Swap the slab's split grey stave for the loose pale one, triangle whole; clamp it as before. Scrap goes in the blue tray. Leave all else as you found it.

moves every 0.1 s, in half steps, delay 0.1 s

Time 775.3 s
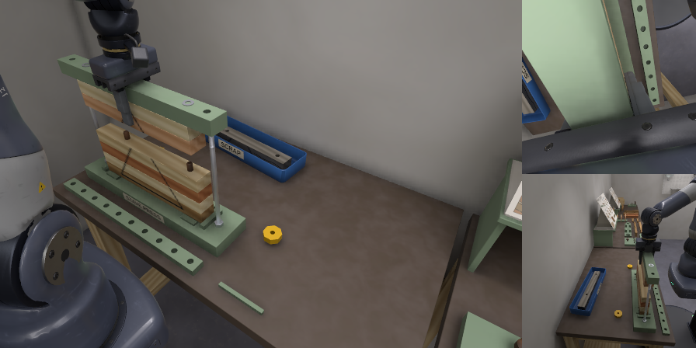C539 R438586398500600500443500418040e431489323

R501502498
R501502498
R501504498
R501502498
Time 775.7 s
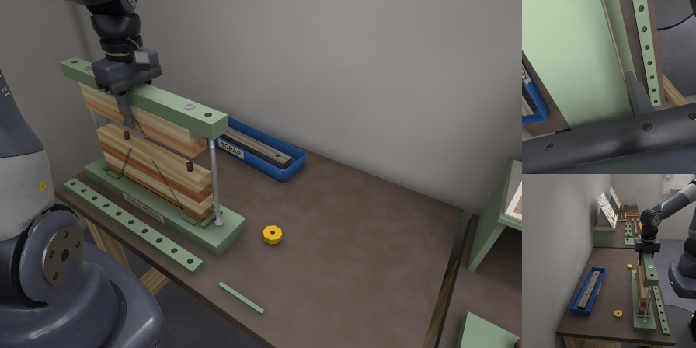C539 R439588398500600500443500418040e431489324

R501502498
R501504498
R498504499
R498502499
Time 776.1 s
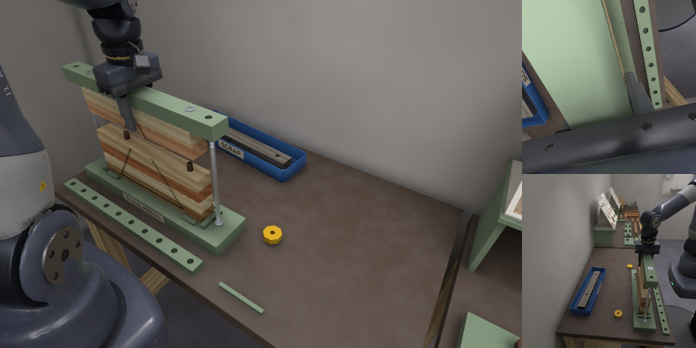C539 R439589398501600499443500418040e431489325

R498500499
hold
hold
hold
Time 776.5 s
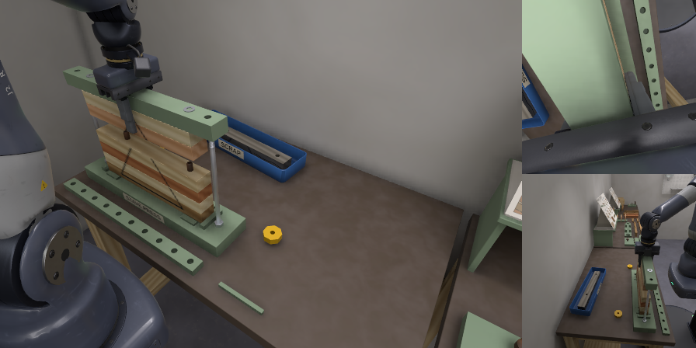C539 R439590398501600499443500418040e431489325

R500484497
R500472497
R498464493
R494466488500498500500
R494476491
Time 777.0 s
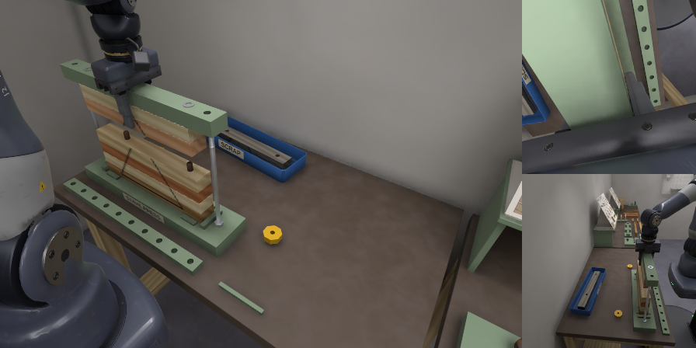C539 R438586397500600500443500418040e431489323

hold
hold
hold
hold
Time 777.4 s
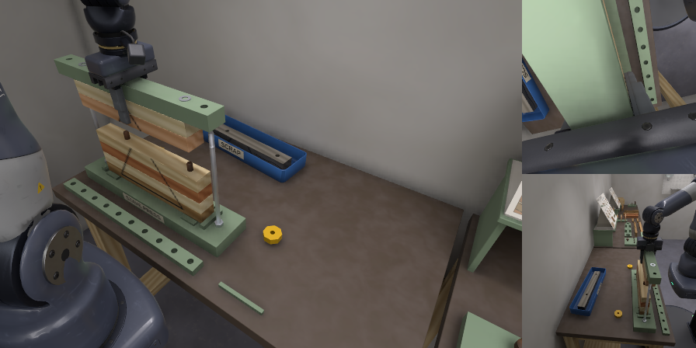C539 R437584396500600500443500418040e431489321

R508502503
R511508508
R508506506
hold
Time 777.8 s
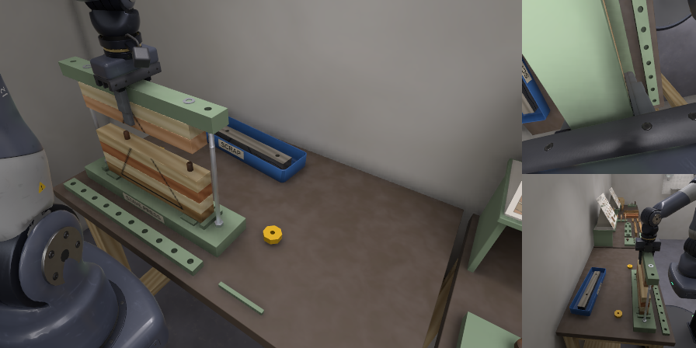C539 R439586398500600500443500418040e431489322

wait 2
R501494498
hold
R501496498
R501500498
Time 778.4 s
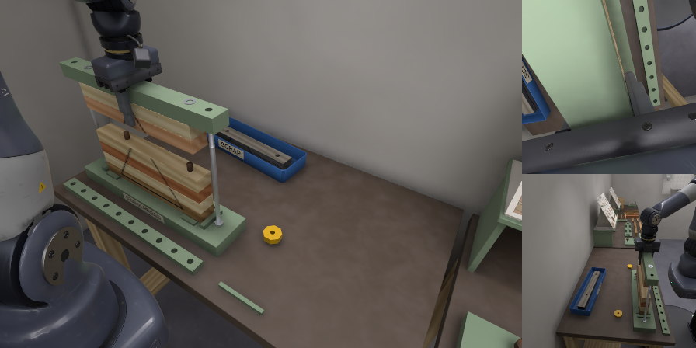C539 R439586398500600500443500418040e431489323

R500502497
R500502497
R501502498
R501502498
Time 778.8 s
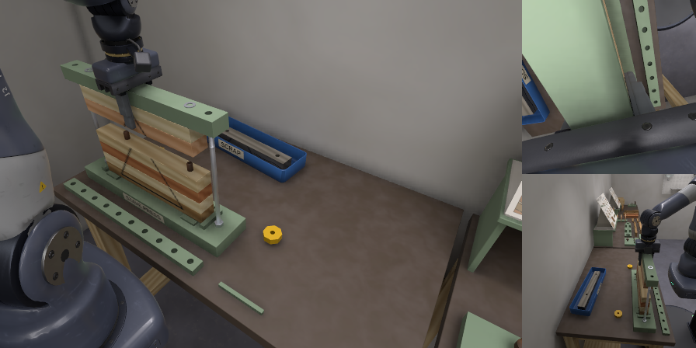C539 R439588398500600500443500418040e431489324

hold
R502496497
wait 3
R501490498
R503486500498502499500
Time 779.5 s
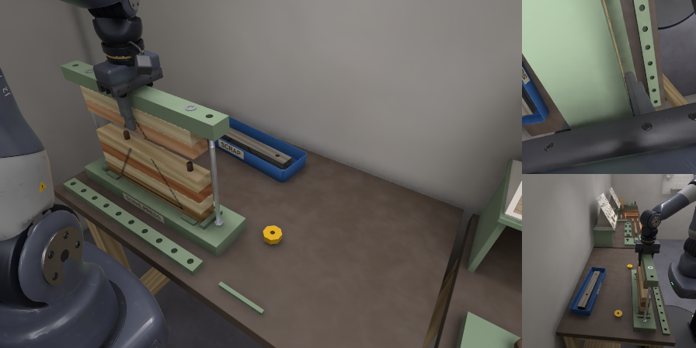C539 R439588398499600501443500418040e431489324

hold
R501492498
hold
hold
hold
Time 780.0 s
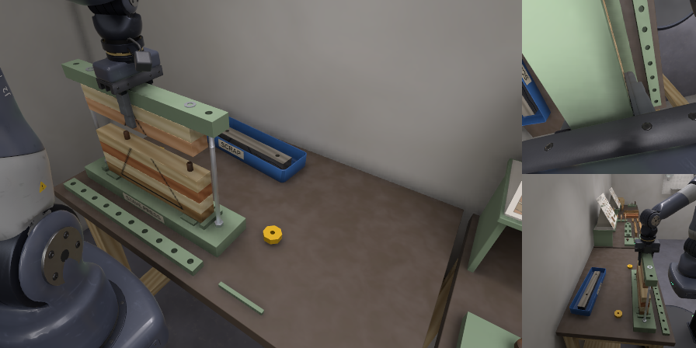C539 R439587398500600500443500418040e431489324

hold
R500496500
R500498500
R500502500
R500502497
R501500498
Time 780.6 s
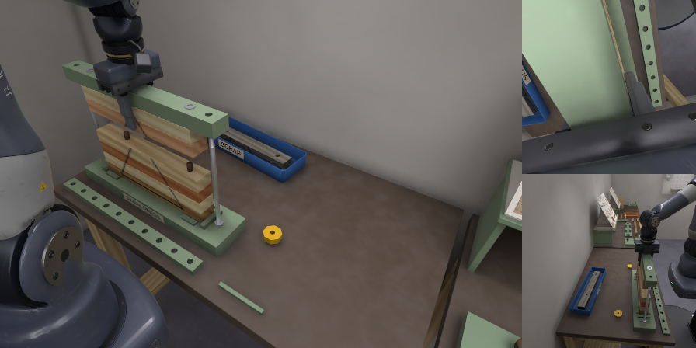C539 R439589398500600500443500418040e432489324

hold
R501496498
hold
hold
hold
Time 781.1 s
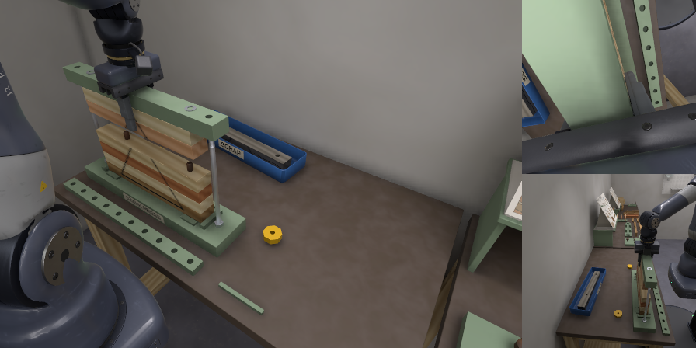C539 R439589398500600500443500418040e432489325

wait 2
R503496500
R503498500
R501500498
R500502497
R500500497
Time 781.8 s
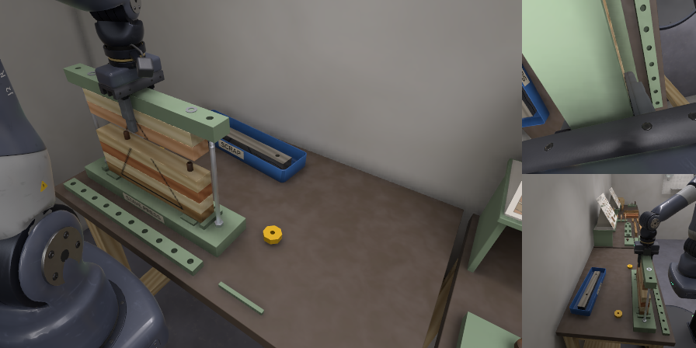C539 R439590398500600500443500418040e432489325

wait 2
R501494498
hold
R501496498
R501500498
R500502497
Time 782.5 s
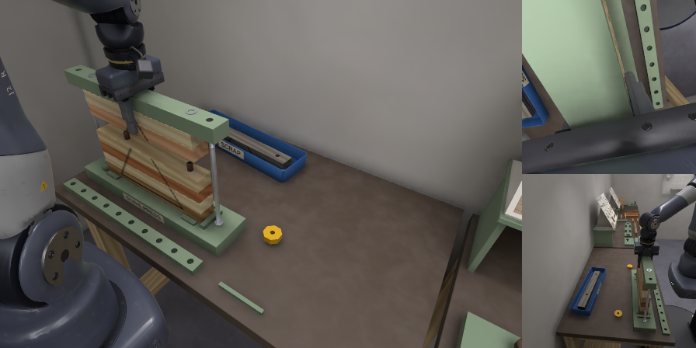C539 R439591398500600500443500418040e432489326

R501502496
R501502496
R501502498
R501502498
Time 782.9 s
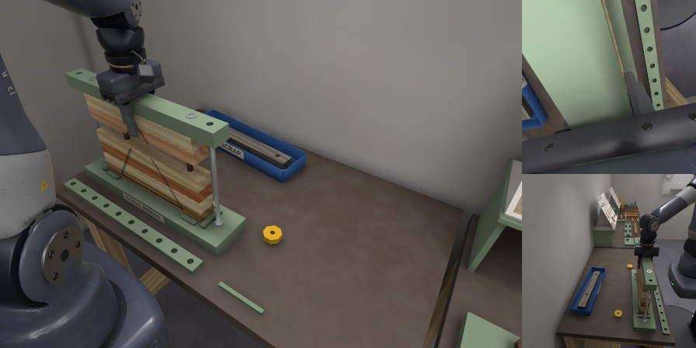C539 R439593398500600500443500418040e432490327

R501504498
R500504497
R500504497
R501504498
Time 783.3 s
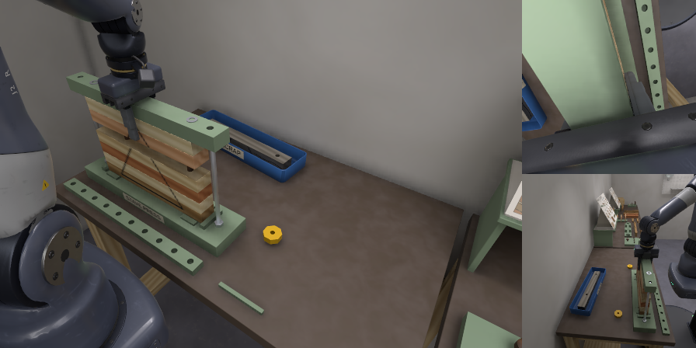C539 R439595398500600500443500418040e432490328

R501504498
R501504498
R500504497
R500504497
